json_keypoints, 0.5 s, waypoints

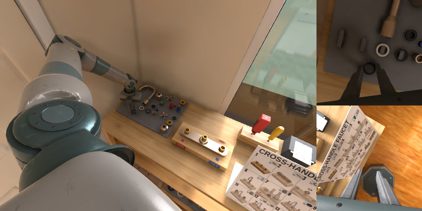R 464 -275 407, 0 0 -100, -82 -58 0, 40. L 423 649 33, 0 0 -100, 64 -77 0, 35. Base. Head 47 48. Camera 109 60 815, 45 49 -75, 73 -68 0
{"right": {"points": [463.2, -274.6, 526.9, 488.0, -257.5, 407.0, 439.3, -291.7, 406.8]}, "left": {"points": [422.7, 649.4, 152.8, 440.0, 628.3, 32.8, 405.2, 670.4, 32.8]}, "base": [0.0, 0.0, 0.000], "head": [0.825, 0.840]}

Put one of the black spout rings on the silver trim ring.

{"right": {"points": [462.7, -275.4, 526.8, 487.6, -258.1, 407.0, 438.9, -292.4, 406.7]}, "left": {"points": [478.7, 469.2, 209.9, 493.1, 451.5, 89.9, 464.0, 486.6, 89.9]}, "base": [-0.1, 0.1, 0.000]}
